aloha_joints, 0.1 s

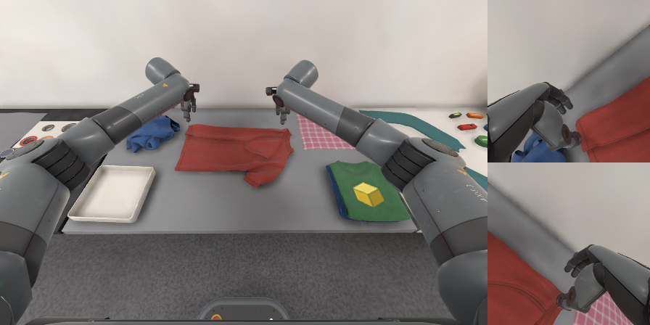R joints 64 36 -58 68 48 -65 45, 757 -147 865, -6 -1 -100, 100 1 -6, 45, tips 17 16 124, 26 77 125, 6 77 125, -15 78 121. L joints 63 41 -56 66 53 -61 38, 767 212 870, -5 0 -100, -100 1 5, 47, tips 17 -15 124, 26 -79 125, 6 -79 125, -15 -79 121. Torso joints 583. Base. Head 0 50. Camera 128 0 1333, 64 0 -77, 0 -100 0
[1.102, 0.723, -0.975, 1.156, 0.923, -1.072, 0.665, 0.49, 0.017, -0.015, 0.124, 0.026, -0.079, 0.125, 0.006, -0.079, 0.125, -0.015, -0.079, 0.121, 1.125, 0.633, -1.016, 1.190, 0.842, -1.127, 0.791, 0.47, 0.017, 0.016, 0.124, 0.026, 0.077, 0.125, 0.006, 0.077, 0.125, -0.015, 0.078, 0.121, 0.583, 0.000, 0.000, 0.000, 0.001, 0.872]

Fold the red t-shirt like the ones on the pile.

[1.056, 0.798, -0.952, 1.310, 0.873, -1.086, 0.737, 0.52, 0.017, -0.014, 0.124, 0.026, -0.079, 0.125, 0.006, -0.080, 0.125, -0.015, -0.081, 0.121, 1.096, 0.686, -1.001, 1.314, 0.798, -1.154, 0.850, 0.52, 0.017, 0.014, 0.124, 0.026, 0.079, 0.125, 0.006, 0.080, 0.125, -0.015, 0.080, 0.121, 0.583, 0.000, 0.000, 0.000, 0.001, 0.872]
